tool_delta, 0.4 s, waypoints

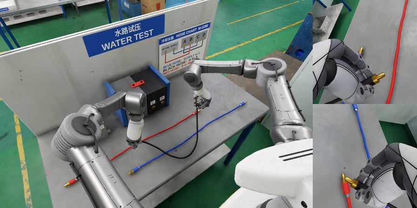R 236 786 704, -21 98 1, 95 21 -22, 12, tips 16 36 134, 26 63 135, 6 64 135, -11 46 60. L -113 786 470, 7 98 20, 17 -21 96, 12, tips 16 -37 133, 26 -64 135, 7 -65 134, -11 -46 60. Base. Camera 876, -1 74 67, 100 1 0

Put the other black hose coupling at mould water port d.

R461394523515489448488t502525490i497487495m500489495r500499501 L508564512485488553488t501477491i498512495m499511495r500501501 B500500500
